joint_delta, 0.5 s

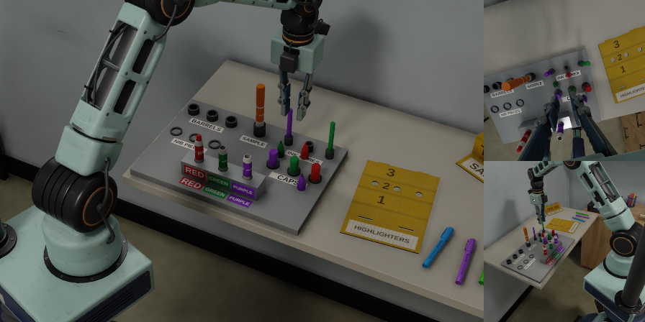R joints -10 36 -13 82 9 63 -24, 594 10 178, 0 0 -100, 32 -95 0, 25. Torso joints 361. Base. Camera -453 -878 1270, 52 52 -67, 71 -70 0

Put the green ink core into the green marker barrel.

R572637509288513569462500 B500500500
